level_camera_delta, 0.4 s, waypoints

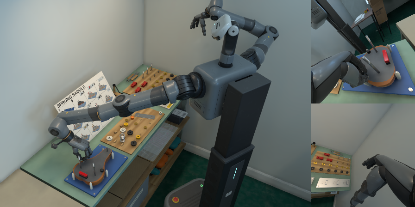R 299 790 1778, 0 100 0, -54 0 84, 96, tips 17 -13 122, 29 106 123, 6 107 125, -18 107 121. L -343 1202 1052, 3 100 -2, -100 3 4, 8, tips 17 -35 124, 25 -59 125, 6 -61 124, -14 -43 56. Base. Camera 1287, 2 62 79, 100 -3 0

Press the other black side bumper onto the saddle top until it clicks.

R500500499 L512469521500494500492t504467485i498519492m500517492r500501500 B500500500
